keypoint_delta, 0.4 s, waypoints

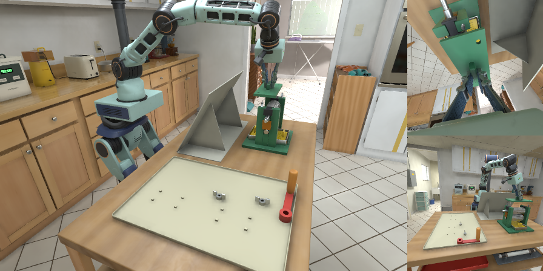R 263 237 951, 20 87 45, -91 -1 41, 13. Base. Camera 487, -1 44 90, 100 3 0

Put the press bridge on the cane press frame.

R507504474496500502508500498 B500500500
